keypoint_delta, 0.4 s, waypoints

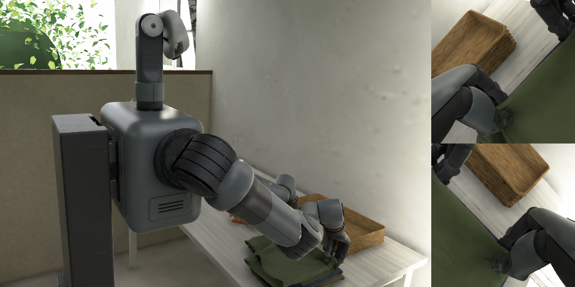R 423 688 1051, -14 98 -13, 74 19 65, 3, tips 18 34 124, 24 53 126, 6 53 126, -13 49 120. L 340 687 1192, -17 98 -6, -93 -19 -32, 3, tips 16 -37 123, 24 -57 126, 6 -56 126, -13 -51 122. Base. Camera 1548, 1 27 96, 100 -4 0

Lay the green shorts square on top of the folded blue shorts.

R509499504500499500493498494t505540480i498474487m500485492r501497499 L509497504501500499493499497t506463481i498527487m500515493r500503499 B500500500
